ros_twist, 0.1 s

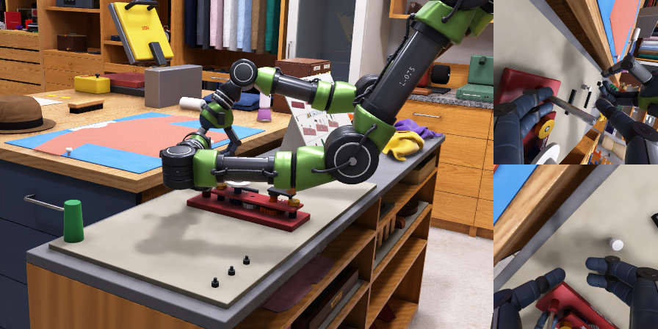R 670 94 88, 0 0 -100, -62 -78 0, 25, tips 0 -22 129, 12 21 131, -12 21 131. L 617 213 97, 26 -79 -55, 22 -51 83, 60, tips 0 37 146, 12 -40 146, -12 -40 147. Base. Camera -110 1321 480, 47 -84 -27, -87 -50 5

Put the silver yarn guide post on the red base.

right_twist: {linear: {x: 0.000, y: 0.000, z: 0.000}, angular: {x: 0.00, y: 0.00, z: 0.00}}
right_gripper: {position: 0.025}
right_thumb: {thumb_x: 0.000, thumb_y: 0.000, thumb_z: 0.000}
right_index: {index_x: 0.000, index_y: 0.000, index_z: 0.000}
right_middle: {middle_x: 0.000, middle_y: 0.000, middle_z: 0.000}
left_twist: {linear: {x: -0.002, y: 0.012, z: 0.011}, angular: {x: 0.00, y: 0.00, z: 0.00}}
left_gripper: {position: 0.072}
left_thumb: {thumb_x: 0.000, thumb_y: 0.012, thumb_z: 0.000}
left_index: {index_x: 0.000, index_y: -0.015, index_z: 0.000}
left_middle: {middle_x: 0.000, middle_y: -0.014, middle_z: -0.005}
cmd_vel: {linear: {x: 0.000, y: 0.000}, angular: {z: 0.00}}
